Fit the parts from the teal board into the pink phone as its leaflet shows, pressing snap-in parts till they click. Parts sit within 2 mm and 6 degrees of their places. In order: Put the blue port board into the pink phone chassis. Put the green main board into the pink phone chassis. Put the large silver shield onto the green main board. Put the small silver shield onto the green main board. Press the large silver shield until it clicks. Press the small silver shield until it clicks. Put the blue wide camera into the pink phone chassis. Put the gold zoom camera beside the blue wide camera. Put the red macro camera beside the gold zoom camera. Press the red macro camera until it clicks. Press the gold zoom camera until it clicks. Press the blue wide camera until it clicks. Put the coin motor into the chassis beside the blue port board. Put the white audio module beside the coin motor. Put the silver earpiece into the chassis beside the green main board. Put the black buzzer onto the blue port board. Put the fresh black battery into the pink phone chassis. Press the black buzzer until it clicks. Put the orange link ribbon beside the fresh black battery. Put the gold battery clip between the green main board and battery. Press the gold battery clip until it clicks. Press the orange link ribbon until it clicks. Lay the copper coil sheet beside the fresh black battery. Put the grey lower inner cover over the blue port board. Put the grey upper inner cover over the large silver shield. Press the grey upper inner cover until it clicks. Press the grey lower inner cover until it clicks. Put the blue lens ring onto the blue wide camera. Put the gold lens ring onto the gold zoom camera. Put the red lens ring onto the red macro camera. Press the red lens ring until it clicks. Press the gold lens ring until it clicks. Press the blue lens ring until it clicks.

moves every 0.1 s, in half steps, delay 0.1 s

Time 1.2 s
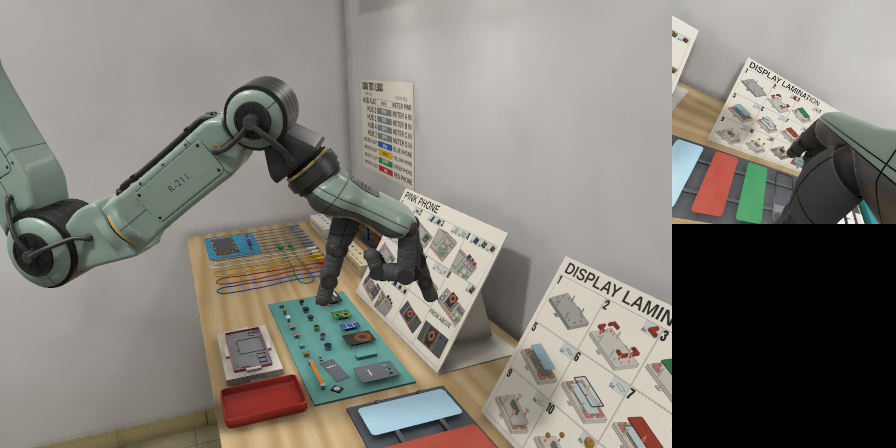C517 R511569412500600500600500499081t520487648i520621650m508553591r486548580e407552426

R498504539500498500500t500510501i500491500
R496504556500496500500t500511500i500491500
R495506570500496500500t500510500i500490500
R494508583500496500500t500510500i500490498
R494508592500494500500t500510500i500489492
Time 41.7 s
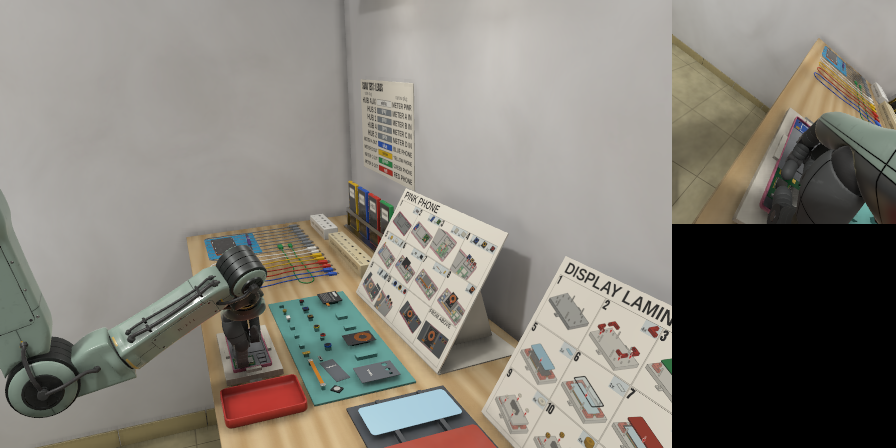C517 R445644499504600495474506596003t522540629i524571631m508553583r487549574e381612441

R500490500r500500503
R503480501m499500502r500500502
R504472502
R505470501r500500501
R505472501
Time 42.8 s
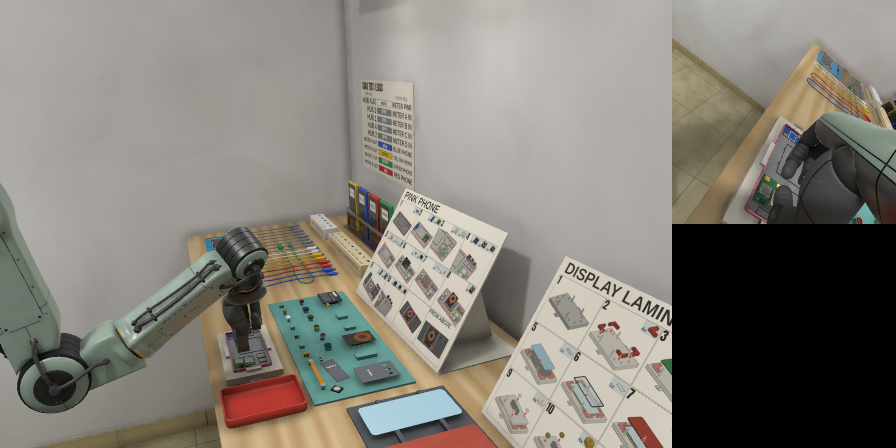C517 R446636500504600495474506596002t522541629i524572631m508552589r487548580e385611443

Rt549534494i501564507m497535554r498510540
Rt550552478i508584487m497597551r494560562
Rt526560464i509561480m499620514r491612535
Rt496553463i509529483m501588481r493611493
Rt486531477i505511490r497565472
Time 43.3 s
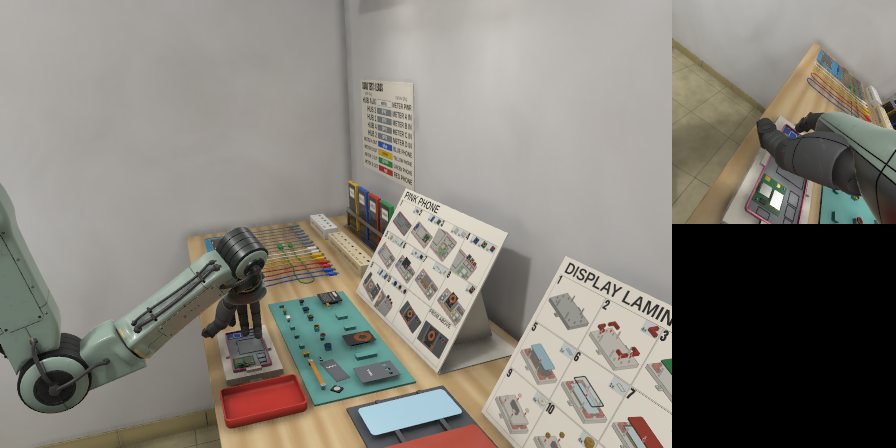C517 R446636500504600495474506596039t584603603i531662625m505660641r479634642e385611443

Rt490512491i501501499m500507494
Rt498492507i493475520m500474516r500496503
Rt495474516i488435533m500418518r503441526
Rt483458516i492405524m502386478r507391503
Rt468449504i498418506m503412446r508394455
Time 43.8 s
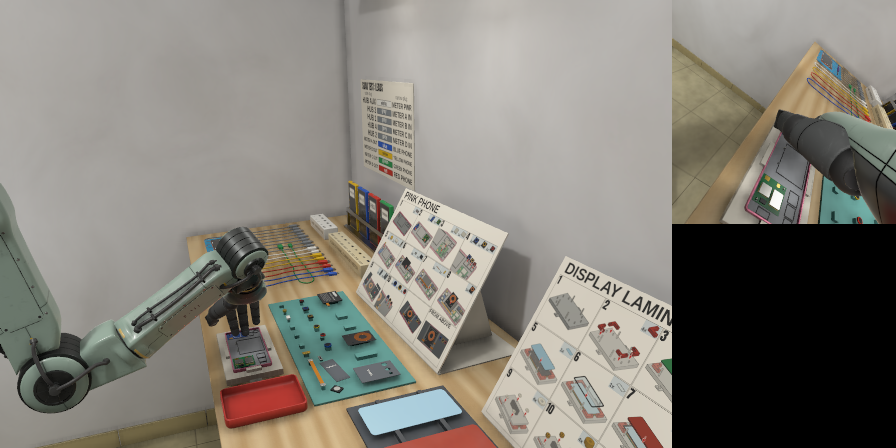C517 R446636500504600495474506596000t567606602i523622649m505616650r479633642e385611443

Rt465456493i501454496m503462448r506441442
Rt477472492i501482496
Rt489488496i500496499m500499493
Rt494497496i500498499m500500497r500500493
R505500504501506502500t497499497i500498499
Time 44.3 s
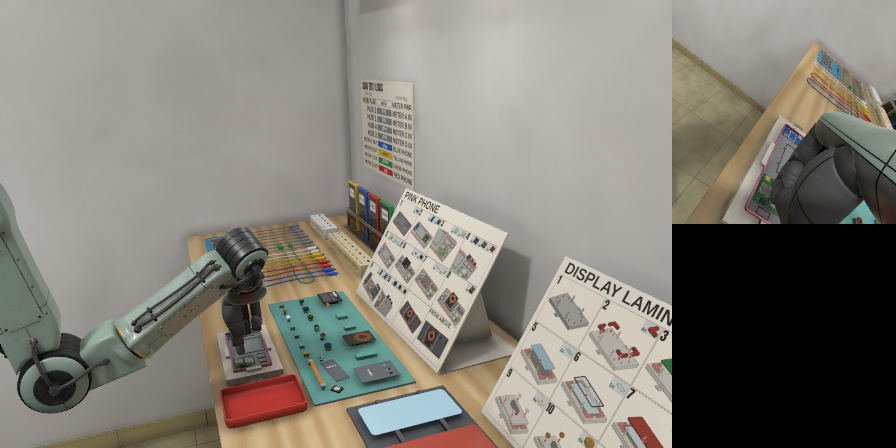C517 R446636500504600495474506596000t530554599i523560650m508553591r487548585e385611443

R512498509503516501500
R519498512505524501500i500501500
R523498514507530500500
R525498518509534499500
R525496518509536499500
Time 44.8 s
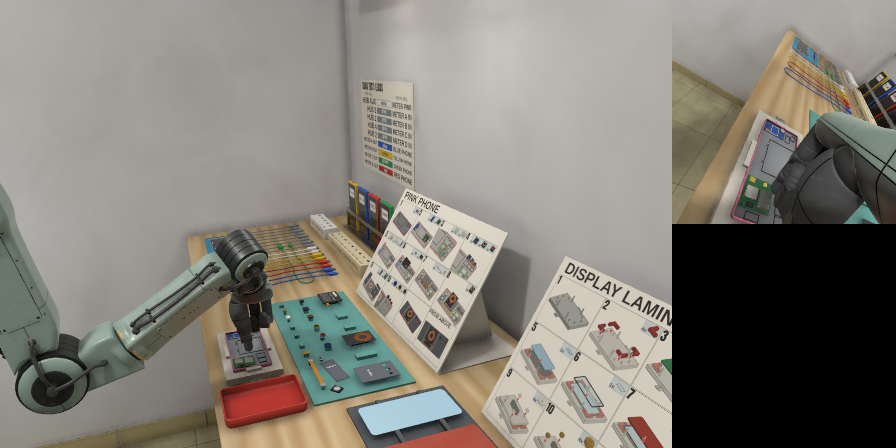C517 R451635503502600498494502600000t528552597i523556648m508553589r487548580e384611443

R524498516509536499500
R522498517509534499500
R521498515508534498500
R520498514510536497500
R517500513510534497500
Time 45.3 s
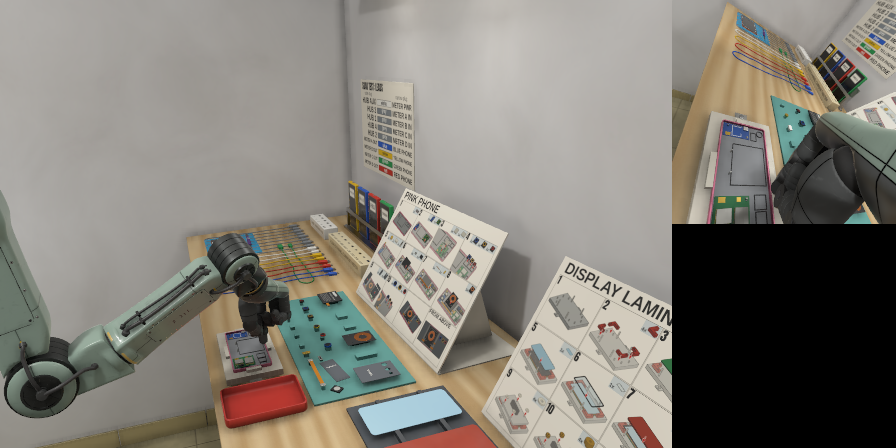C517 R457635508503600505527494596000t528552597i523556648m508553589r487548580e381612441

R516500511509534495500
R514500512509536495500
R511500510509534495500
R510500508506534494500
R508504505506536494500
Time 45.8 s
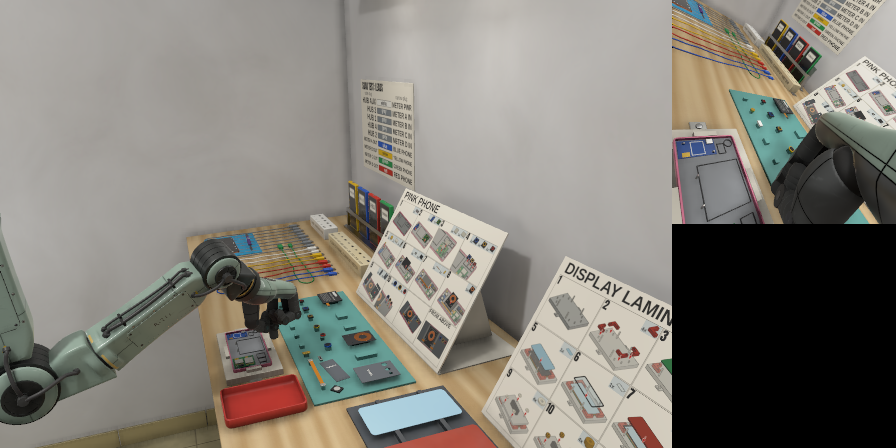C517 R462635511509599511557486581000t528552597i523556648m508553589r487548580e374612439

R505504504508536493500
R501502502507534491500
R498502501505534492500
R497504499505534492500
R495504496505534492500
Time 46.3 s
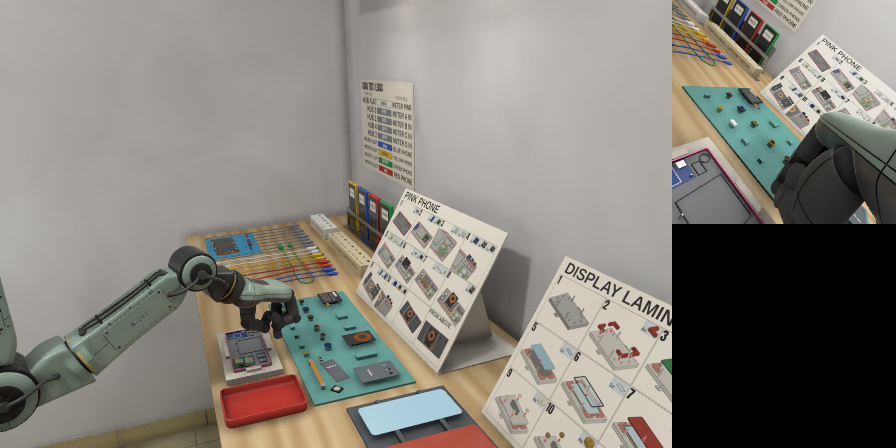C517 R463635512519598512580478556000t528552597i523556648m508553589r487548580e367613434

R491504493505536492500
R490502495502536492500
R487504494502534492500
R485504490502534492500
R484504489502534492500
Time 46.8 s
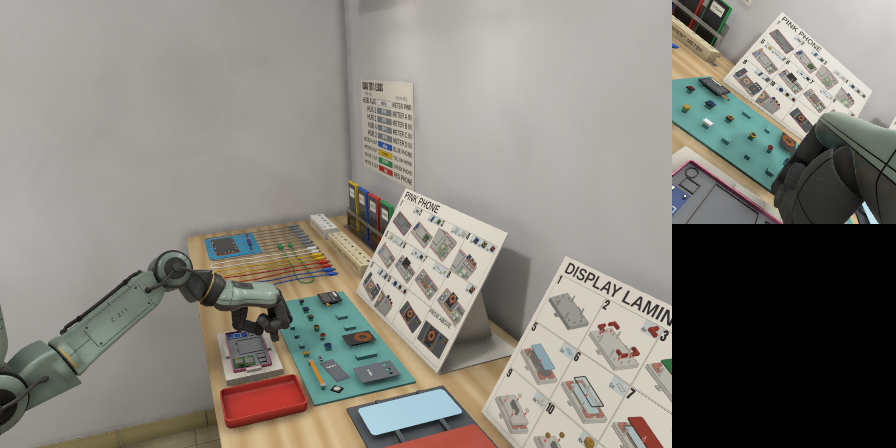C517 R461636510529595507592470526000t528552597i523556648m508553589r487548580e364612430

R482502490502536492500
R481504488500536493500
R480504486500534493500
R477504486499534494500
R476504484499536494500
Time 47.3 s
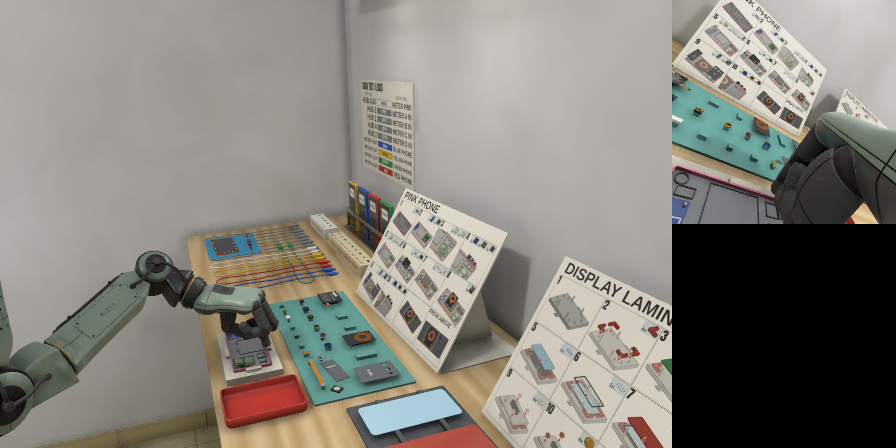C517 R456637506538592498592462494000t528552597i523556648m508553589r487548580e365612430

R476504484498536492500
R476504484496534493500
R476504484497532495500
R477504486498528497500
R481502488496524498500
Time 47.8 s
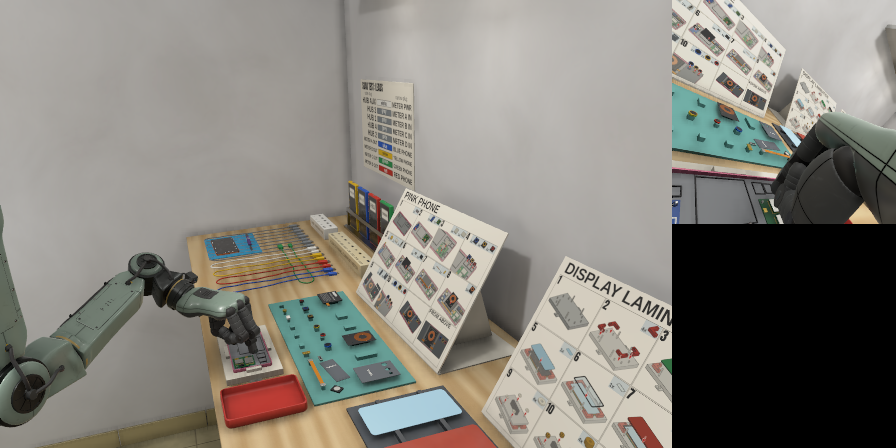C517 R449637501543589484583454467000t528552597i523556648m508553589r487548580e368613435

R489504493497518499500
R496512498498508501500
R499516498
R499518498
R500518500
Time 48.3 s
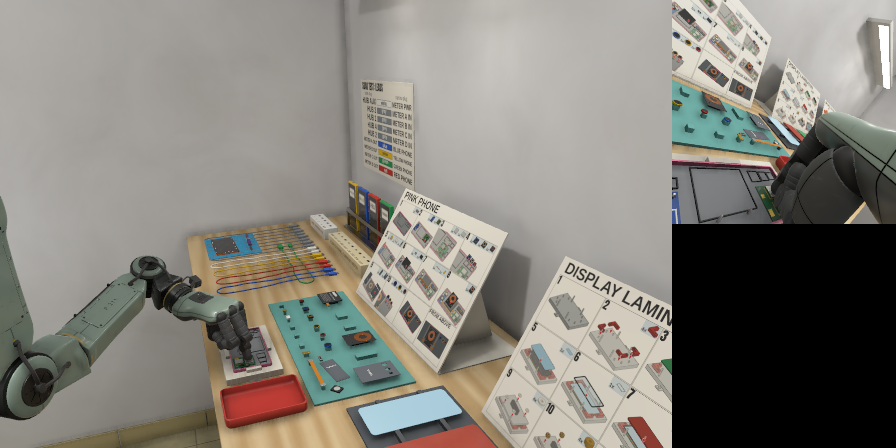C517 R447640499542588479578453459000t528552597i523556648m508553589r487548580e370613439

R500520500
R502522499i499503501
R502524499i500501500
Ri500501501
hold
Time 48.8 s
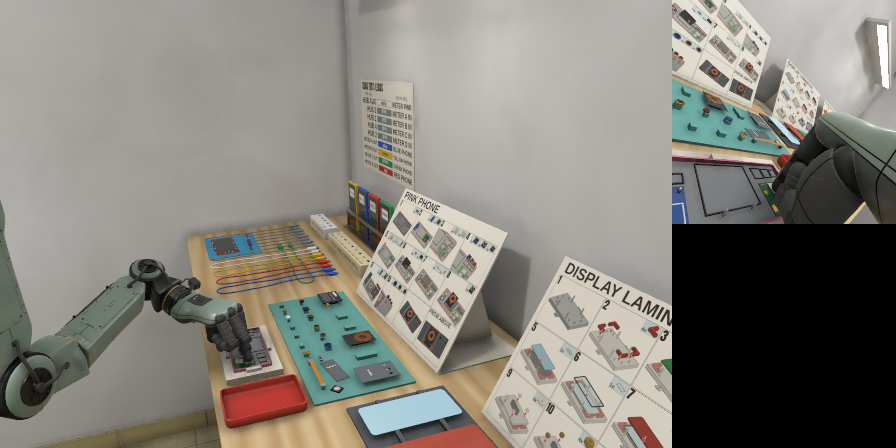C517 R447640500543588479578452459000t528552597i523560650m508553589r487548580e370612439

R505518497i500498499
R506508494i500498499
R506498494i500497499
R504488495i500497499
R491482496i500497499
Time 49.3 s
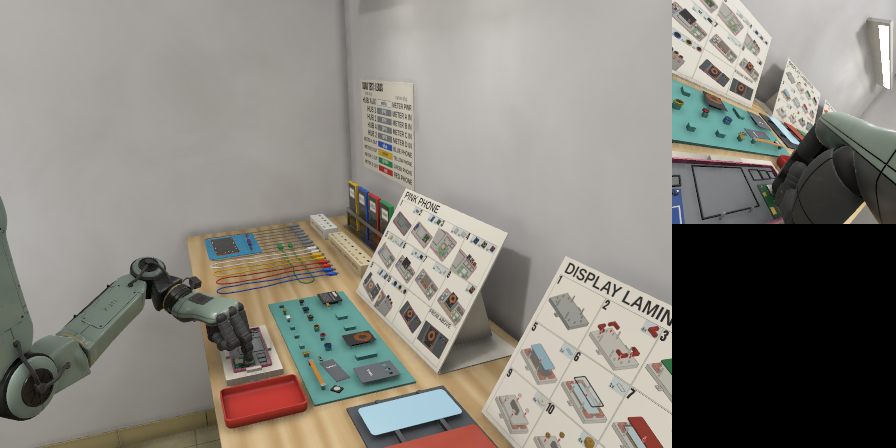C517 R447640499542588479578453459000t528553597i523559649m508553589r487548580e370613439

R470488497i500497499
R469500495
R485508498i500499500
R497514499
R501518502i500502501
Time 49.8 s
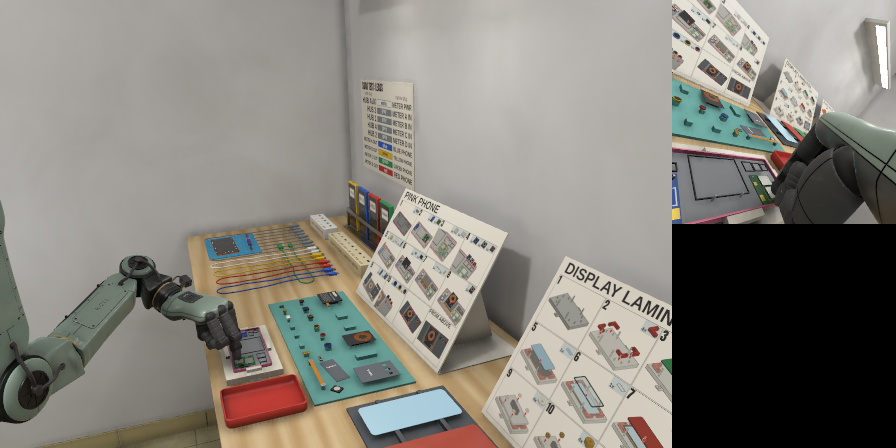C517 R442639498542588479578453459000t528553597i523556649m508553589r487548580e369613437

R500518500
R500520500
R502522499
R503524498
Ri500498499
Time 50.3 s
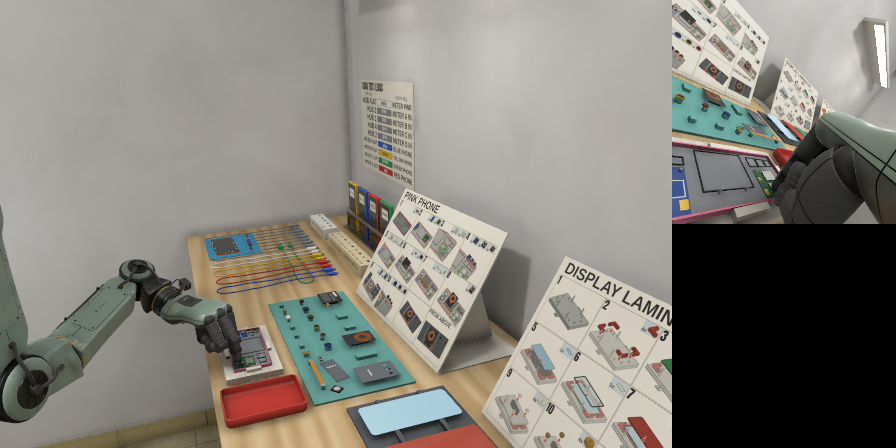C517 R442640499543588479578452459000t528553597i523559650m508553589r487548580e369612437

R505524497
R505518497
R505508497i500498499
R505498497
R503486498
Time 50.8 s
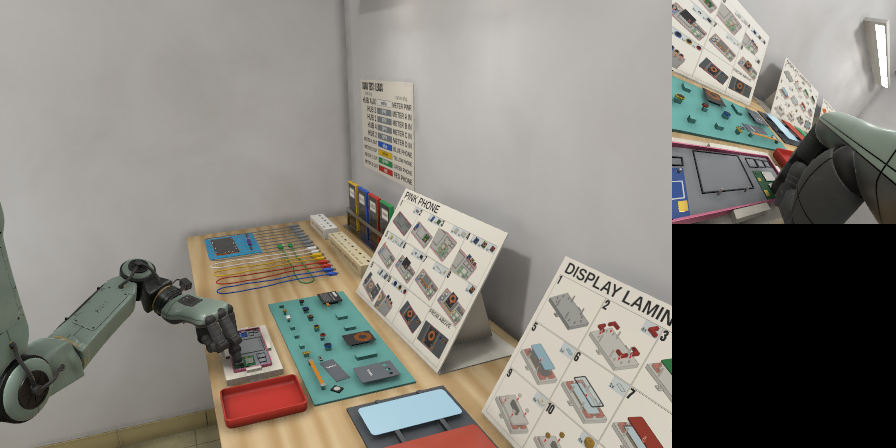C517 R442640499542588479578453459000t528552597i523557649m508553589r487548580e369613437

R500484500
R500490500i500502501
R500496500
hold
R500500500
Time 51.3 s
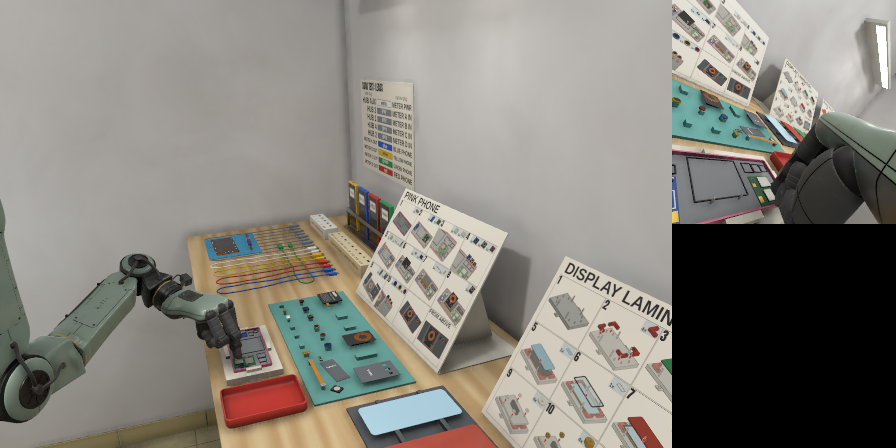C517 R442638498542588479578453459000t528553597i523558649m508553589r487548580e369613437

R500498500502500503500
R502492499504500511500
R503488498509500518500
R503484498512500523500
R502484496514500527500
R504484495514500527500
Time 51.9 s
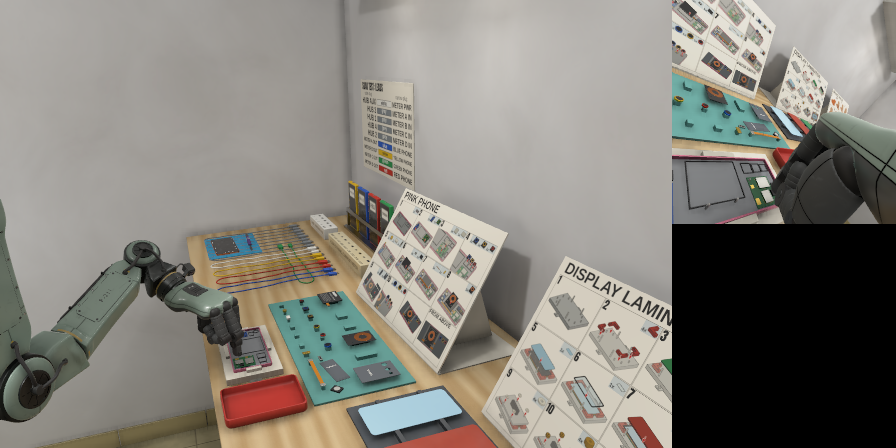C517 R442636498530594484584466457000t528553597i523558649m508553589r487548580e369613438

R505486492513500525500
R504490491512500523500
R503494489510500520500
R504498491509500515500
R503500493506502510500
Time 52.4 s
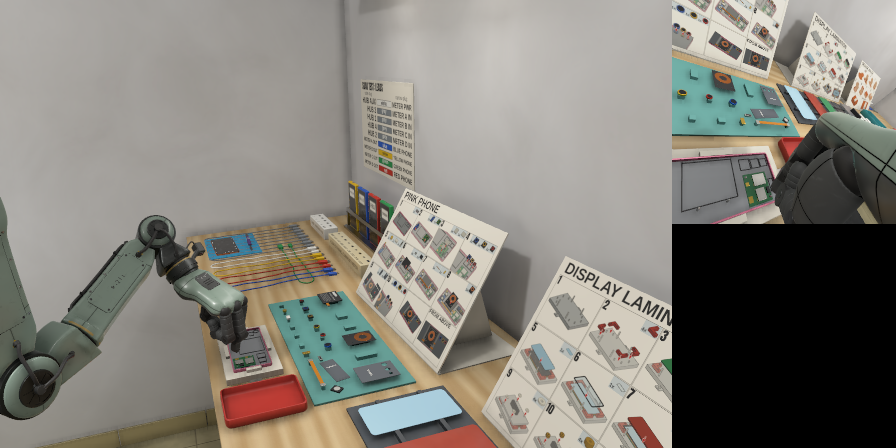C517 R442633497507600496589492454000t528553597i523558649m508553589r487548580e371613440

hold
hold
hold
Rt499501502i499503501
Rt498499519i497519504
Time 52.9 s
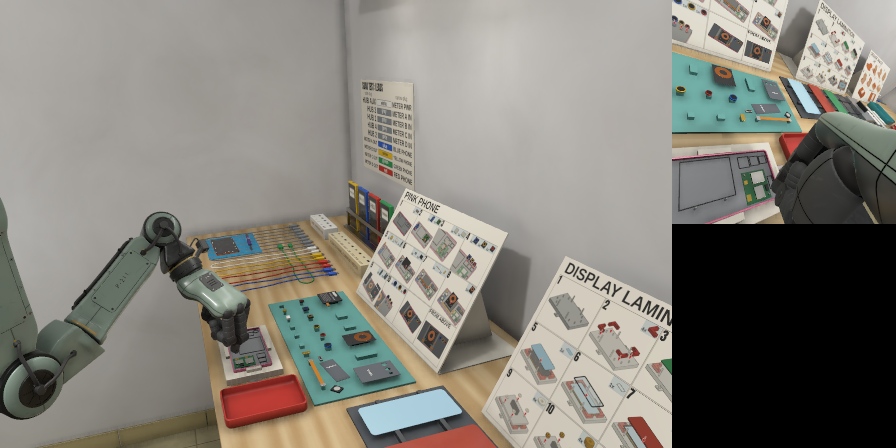C517 R442633496502600499589497454000t528553597i523558649m508553589r487548580e371612440

Rt496479545i497537505
Rt493445548i497556499
Rt495441529i499544497
Rt497457505i500530494
Rt499481497
